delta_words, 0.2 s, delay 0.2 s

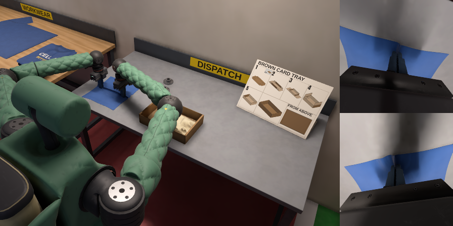R -270 1040 1366, 1 100 0, -50 0 -86, 2. L -427 1040 1459, 0 100 1, 50 0 87, 2. Base. Camera 1054, 1 65 76, 100 -2 0

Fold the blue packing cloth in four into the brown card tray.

R right 1 up 11 tipaway 0 close 2 L up 11 tipaway 0 close 2 B500500500
